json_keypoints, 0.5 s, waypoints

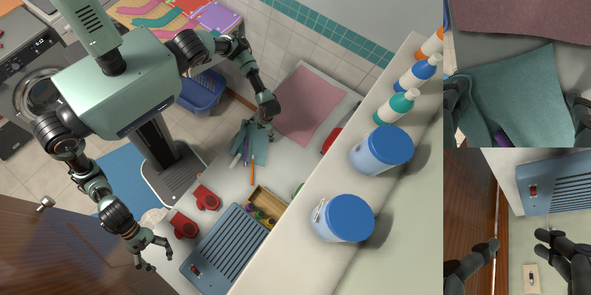R 510 -259 1094, 77 0 -64, 0 100 0, 45, tips 0 -32 145, 12 31 146, -12 30 146. L 318 420 879, -5 -1 -100, 98 19 -6, 126, tips 0 75 145, 12 -74 146, -12 -73 146. Base. Camera 611 -73 2033, -28 24 -93, 64 77 0
{"right": {"points": [418.5, -259.3, 1171.0, 510.3, -291.9, 1093.7, 510.3, -226.7, 1093.7], "thumb": [0.0, -32.0, 145.2], "index": [11.5, 30.6, 146.5], "middle": [-11.5, 30.1, 146.4]}, "left": {"points": [324.5, 422.2, 998.9, 389.8, 434.2, 875.1, 246.5, 406.7, 883.1], "thumb": [0.0, 74.5, 145.2], "index": [11.5, -73.6, 146.3], "middle": [-11.5, -73.5, 146.3]}, "base": [0.0, 0.0, 0.000]}

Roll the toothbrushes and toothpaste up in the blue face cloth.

{"right": {"points": [418.6, -259.4, 1170.9, 510.5, -292.0, 1093.6, 510.4, -226.6, 1093.7], "thumb": [0.0, -32.1, 145.2], "index": [11.5, 31.0, 146.8], "middle": [-11.5, 31.1, 146.1]}, "left": {"points": [325.5, 422.7, 1020.9, 390.8, 434.8, 897.1, 247.6, 407.3, 905.0], "thumb": [0.0, 70.5, 145.2], "index": [11.5, -68.6, 146.3], "middle": [-11.5, -69.4, 146.4]}, "base": [0.1, 0.0, 0.000]}
